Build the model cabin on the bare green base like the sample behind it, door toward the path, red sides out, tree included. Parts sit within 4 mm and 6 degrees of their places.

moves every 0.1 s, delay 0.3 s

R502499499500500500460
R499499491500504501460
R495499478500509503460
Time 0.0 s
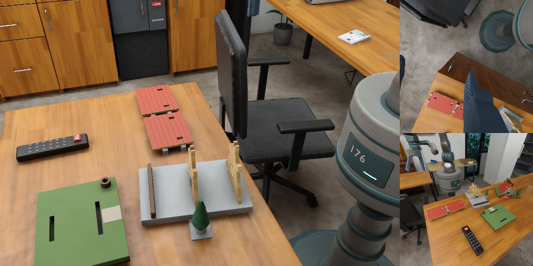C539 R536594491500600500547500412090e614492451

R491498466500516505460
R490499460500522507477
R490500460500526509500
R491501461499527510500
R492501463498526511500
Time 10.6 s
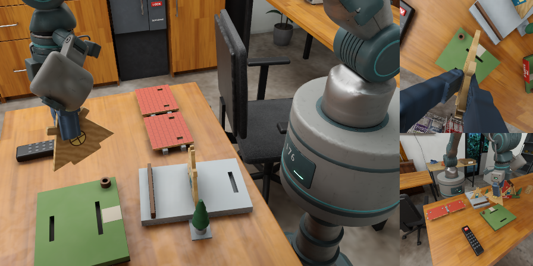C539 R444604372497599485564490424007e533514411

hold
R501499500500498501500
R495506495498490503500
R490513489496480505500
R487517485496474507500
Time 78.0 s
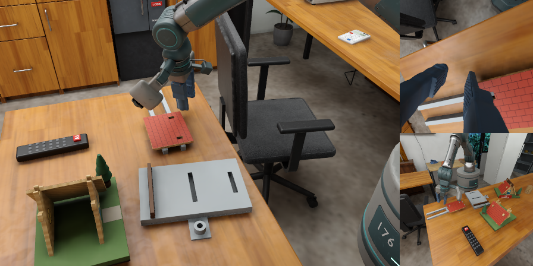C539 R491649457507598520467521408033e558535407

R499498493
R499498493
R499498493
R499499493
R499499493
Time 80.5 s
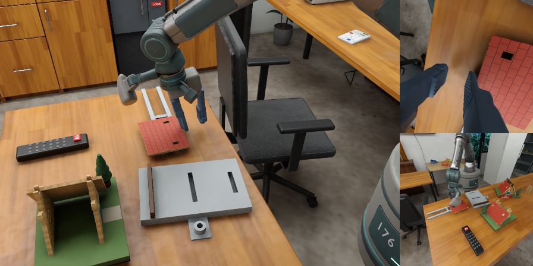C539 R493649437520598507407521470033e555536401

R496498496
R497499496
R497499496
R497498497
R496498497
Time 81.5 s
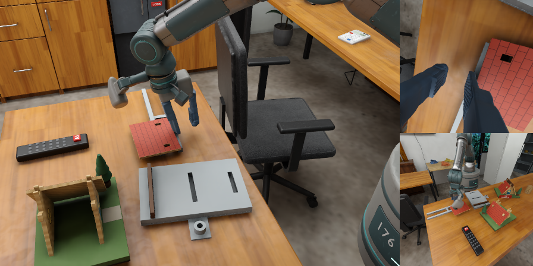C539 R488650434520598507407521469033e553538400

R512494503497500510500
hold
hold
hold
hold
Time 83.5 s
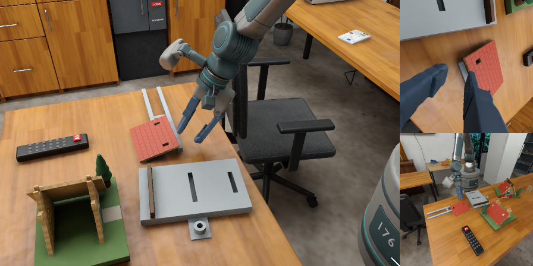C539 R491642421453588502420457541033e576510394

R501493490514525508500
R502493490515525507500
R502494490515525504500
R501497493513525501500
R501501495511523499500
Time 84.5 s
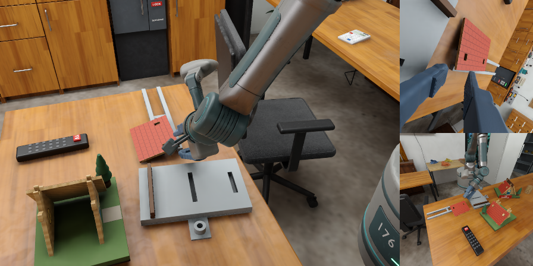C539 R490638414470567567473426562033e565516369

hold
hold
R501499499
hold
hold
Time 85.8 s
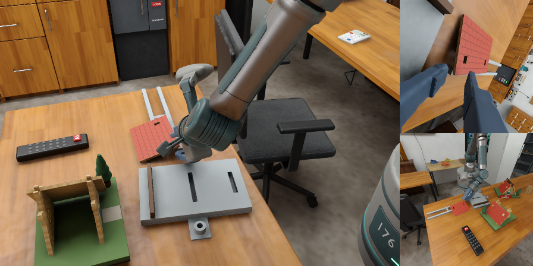C539 R487643419471567568473426561033e560521372

R500501502
R501499500
hold
hold
hold
R501499499500500500467
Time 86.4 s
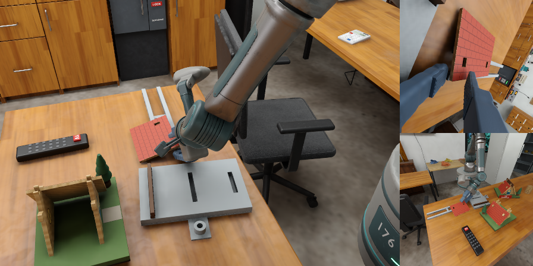C539 R486645421470567568473426561033e558523373

hold
hold
hold
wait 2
R502501500499500499500
R502496500501500500500
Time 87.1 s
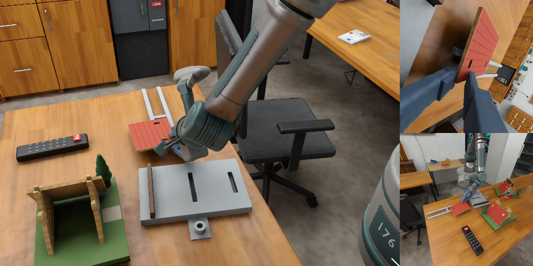C539 R486645421470566569474425560016e558523373

R502489501505499501500
R502482501508499502500
R502476500511500504500
R502469500515500506500
R501464498517499506500
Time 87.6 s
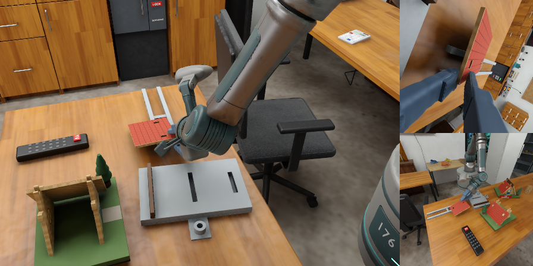C539 R485640422467558575477418553010e558523371

R496461490516493504500
R491463480514487501500
R487467472515481499500
R485471468516477499500
R483473467518475499500
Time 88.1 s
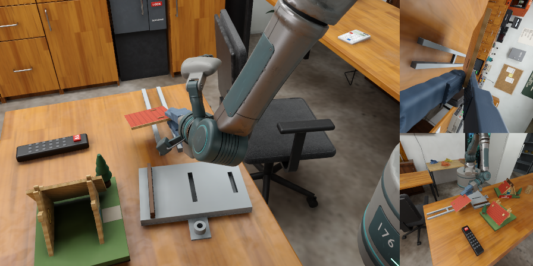C539 R483624418456534583481406528005e561520366

R484475466518474500500
R484476465518474500500
R484478464518474500500
R483479462518474499500
R483481460518474499500
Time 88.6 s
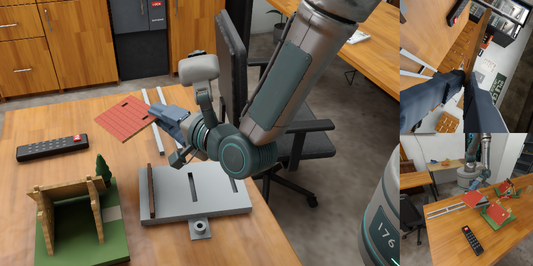C539 R476612403428514568475403494005e564517363

R483483457519474499500
R482486454519475499500
R480490450519475499500
R479495446520476498500
R479505445521476497500
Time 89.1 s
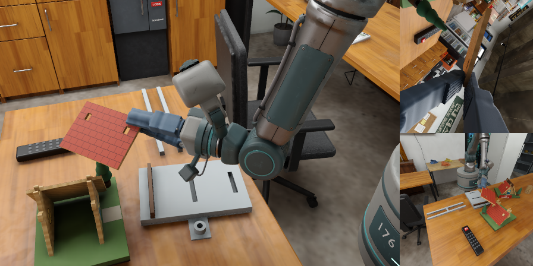C539 R466603381404498528487414451005e565516364

R479516446521476496500
R481530457520476496500
R484540470519477496500
R488544489516480497500
R492538503512485497500
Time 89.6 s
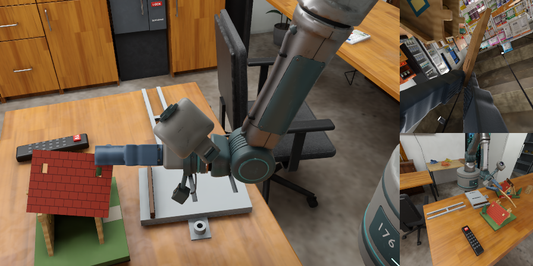C539 R456608355401500488510437423005e560521365

R497524507507491498500
hold
hold
hold
hold
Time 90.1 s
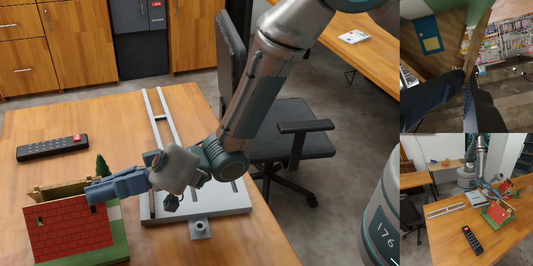C539 R452623353406508466526450417005e552531373

R501499501
R501499501
R501499501
hold
hold
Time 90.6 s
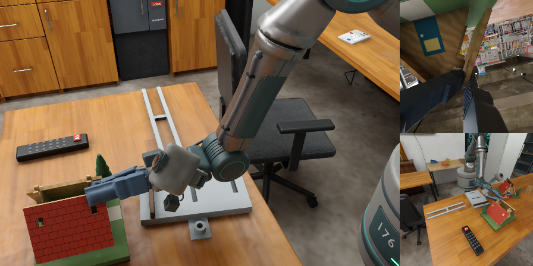C539 R452623353406508466525450417005e552531373

hold
R502497499
R502495498499499501500
R502493497
R501496499499499501500
R501499502
R500502504
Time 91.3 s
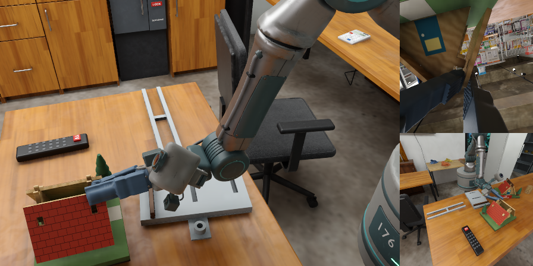C539 R452623353406507466526450418005e552531373

R500502505
R500501504
R500500503500502499500
R500500502501504498500
R501500501501505497500
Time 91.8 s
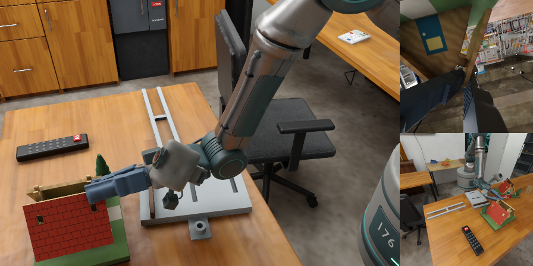C539 R452623355406507465527450418005e551532374

R501499500501505497500
hold
R501498500500502499500
hold
hold
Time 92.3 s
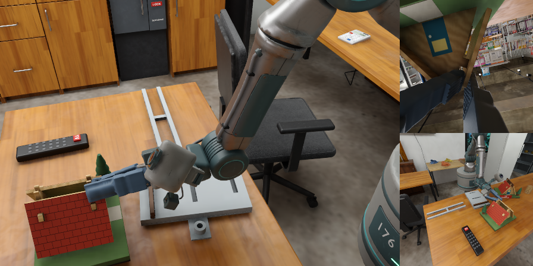C539 R451624356405511472519450416005e553530372

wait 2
R502498499
R502497498
hold
R501498498
hold
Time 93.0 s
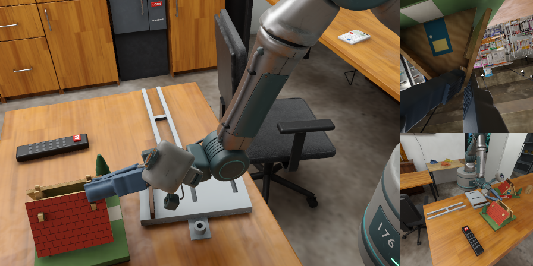C539 R451624356405511473518449416005e553530372

hold
R502498499500500501510
R502498499500500501504
hold
R503499500
R506499501
R510499503
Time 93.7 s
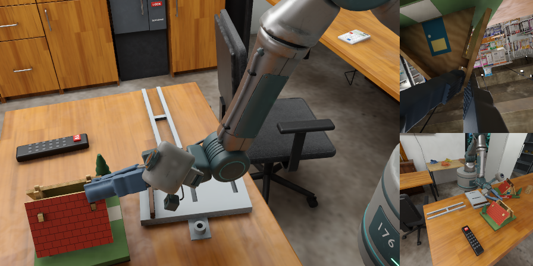C539 R451624355404511473519449416008e553530371

R512498503
R515498504
R517498505
R514498504
hold
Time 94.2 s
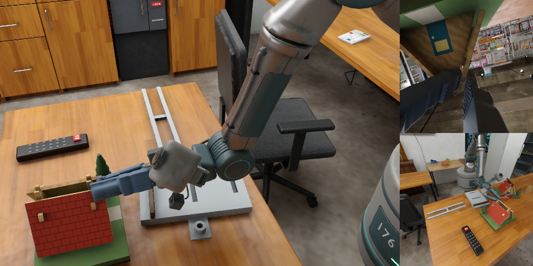C539 R455624356404511472519449416010e554529373

R502499499
hold
hold
R507498503501505492512
R513498507501510483500
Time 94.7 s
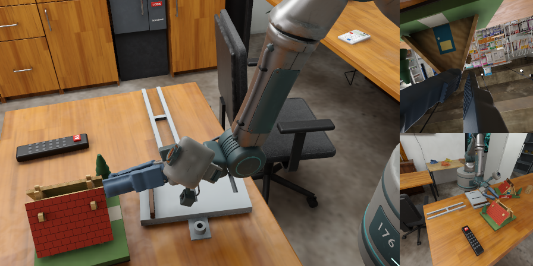C539 R459624358404511473519449416010e554528373

R517497508499514478500
R515501509497516477500
R512505510495516477500
R511506510492516478500
R511506510490516479500
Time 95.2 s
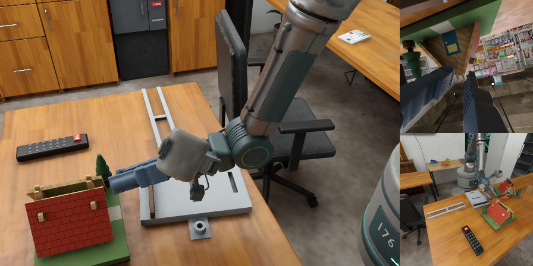C539 R463624360405528483500448415022e562518370

R510505509489515479500
R509504508487514479500
R508503508486513479500
R508503507485512479500
R508503507484512479500
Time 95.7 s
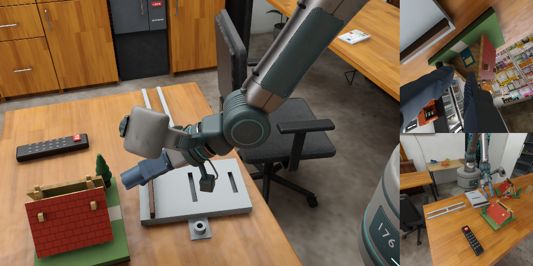C539 R468627366423564502453446430022e574508367

R508503508484512478500
R508504509485512477500
R507503507483510477500
R507502505481509478500
R507501504478507480500
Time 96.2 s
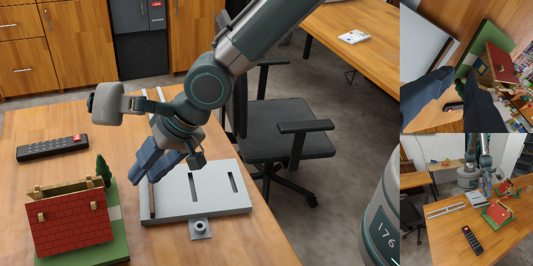C539 R471629370452588496421455458022e573509371

R507500503477506481500
R506499502475504483500
R505499501474502484500
R505499501473501486500
R505499500473500487500
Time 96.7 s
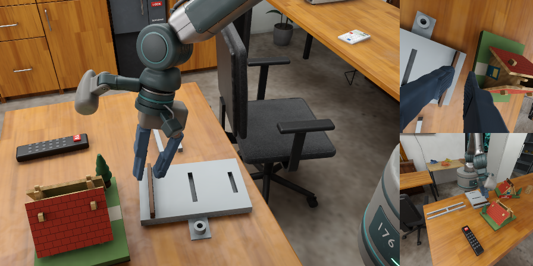C539 R473630373484593468404478482022e562520382

R505499499472498488500
R504500498471496489500
R504501498471495491500
R504502498473495494500
R504502498482496497500
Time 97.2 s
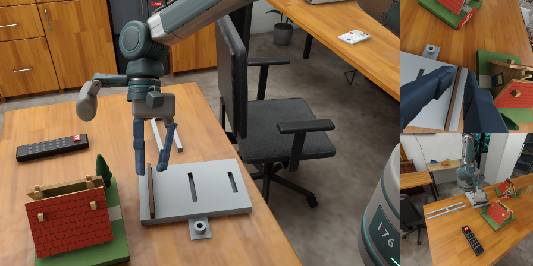C539 R475630373505571429401496488022e550541396

hold
hold
hold
hold
hold
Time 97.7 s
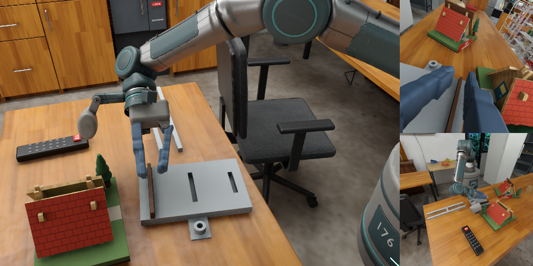C539 R476631373515545412401500483022e545556401

hold
R502499499
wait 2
R499511500501501499500
R498524501
R499532501
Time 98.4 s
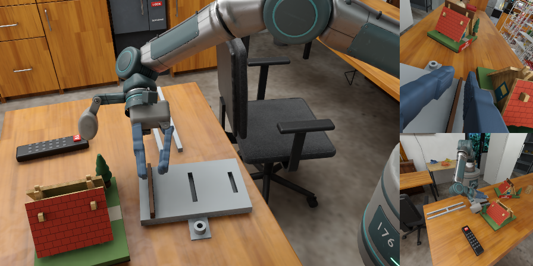C539 R476632373515545412401500483022e545556401

R502529500
R504521499
R504512499
R502504500
hold
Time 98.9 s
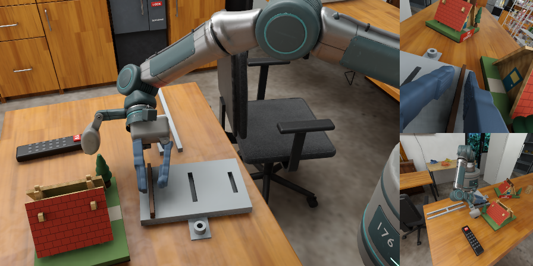C539 R475645374515546412401501484022e542565402

hold
R502499499500500500478
hold
hold
hold
hold
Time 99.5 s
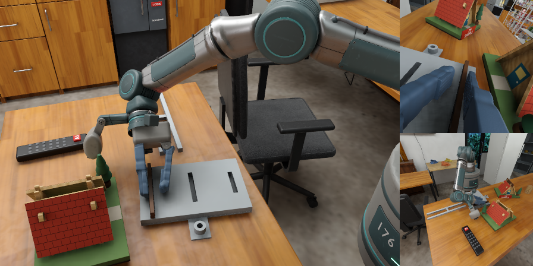C539 R476646374515546412401501484022e542566403

hold
R502497499
R502493499
R501486499
R501479499
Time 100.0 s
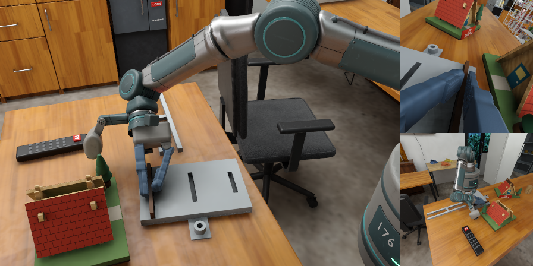C539 R476646374515546412401501484007e542566403

R500472498499505501500
R498466495497513501500
R495462491495521502500
R492461487496525502500
R489464484497527502500
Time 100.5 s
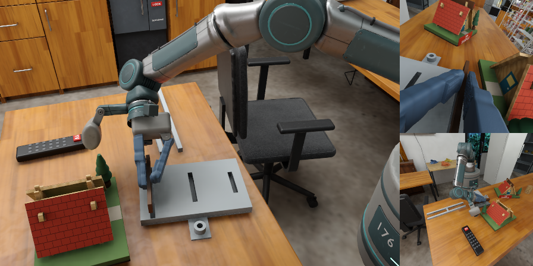C539 R475636373508544411400500491007e545555402

R486465482499528502500
R483468481501528502500
R479469480502528502500
R474472480502528502500
R468475481501528502500
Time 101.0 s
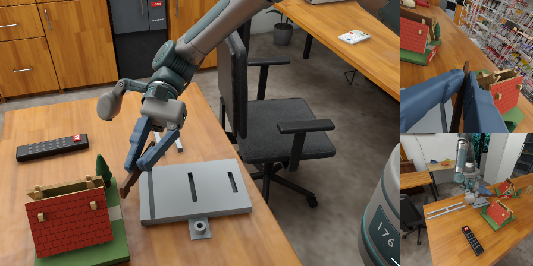C539 R468618365464540416407496537006e558528396

R463480485501528502500
R460486489501527501500
R458493495500527499500
R457501500498527497500
R462509503498525496500
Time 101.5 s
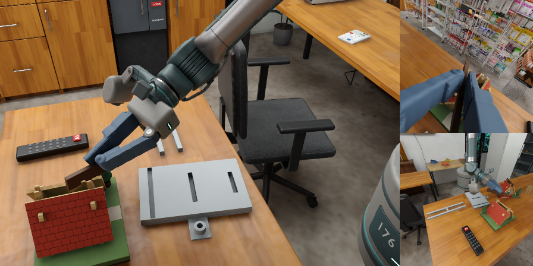C539 R451608357429540443435493576006e566516381

R471516504498520495500
R482515503498514496500
R492508502499507498500
hold
hold
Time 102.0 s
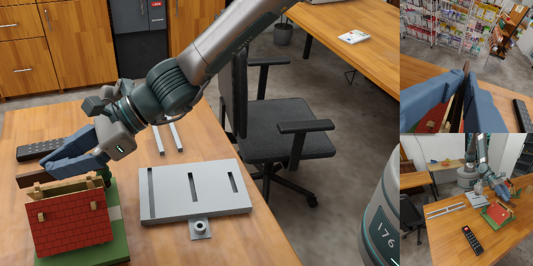C539 R435613358416545471468500595006e561520372

hold
hold
R502501499501500500500
R503503499502500500500
R503505499
R502505499
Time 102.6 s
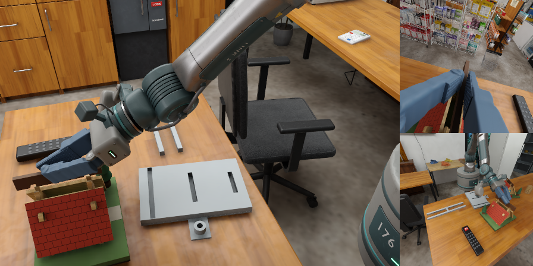C539 R434614358415545473469500595006e560521372

R502505499
R502504499
R502504499
R501504499
R501504499
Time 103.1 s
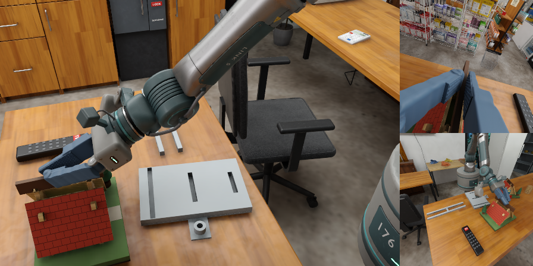C539 R434617358415546474469498595006e559522372

R501504499
R502504500
R502503500
hold
hold
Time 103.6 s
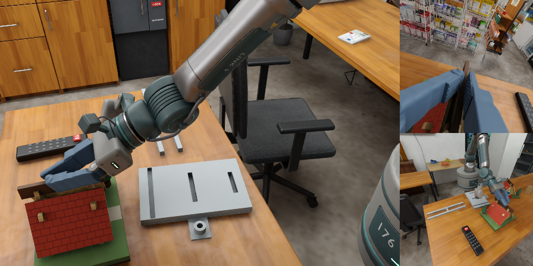C539 R434620358415546474469498595006e558523372

R502500499501500500515
hold
hold
R501498499
hold
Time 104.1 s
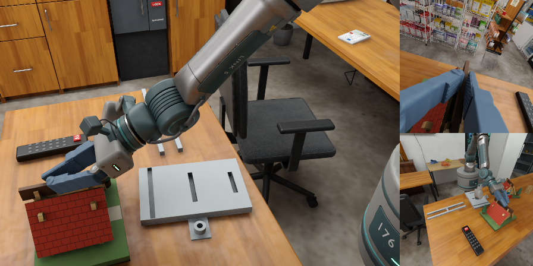C539 R434620358415546474470497595014e558524372

hold
hold
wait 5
R501493500500500500538
R502486501
R505475501
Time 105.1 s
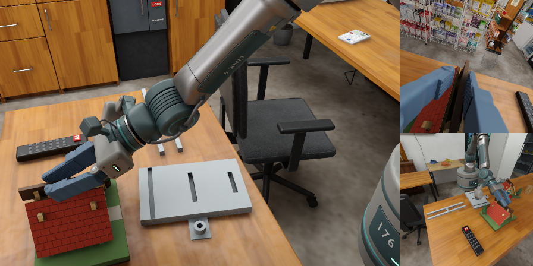C539 R434620358415546474469497595022e558524372

R509467500
R514458500
R517455500
R516458500
R513468499
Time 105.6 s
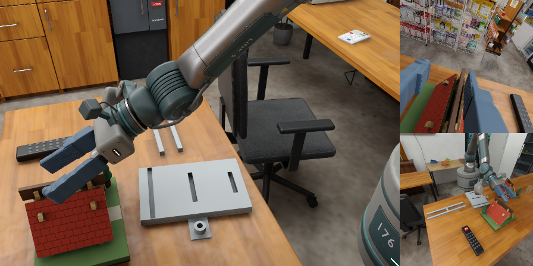C539 R436610358415546474469497595060e562519372

R507482499
R503493499
hold
hold
hold
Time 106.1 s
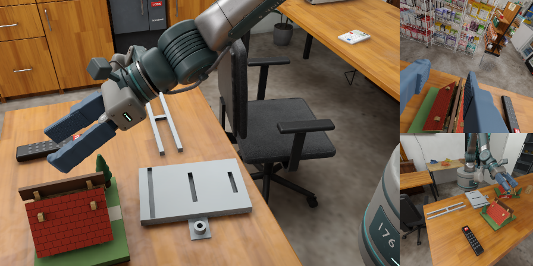C539 R442595359415546474470497595060e574508372

hold
hold
hold
hold
hold
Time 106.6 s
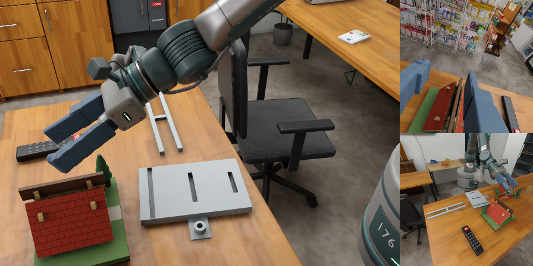C539 R442595359415546474470497595060e574508372

hold
hold
hold
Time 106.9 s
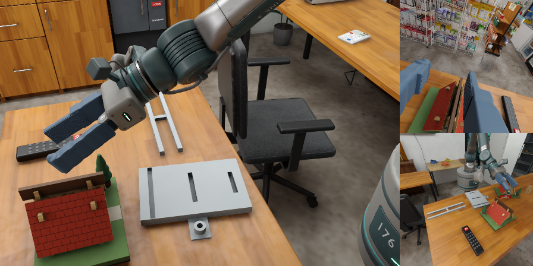C539 R442595359415546474470497595060e574508372

hold
hold
hold
hold
hold
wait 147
done
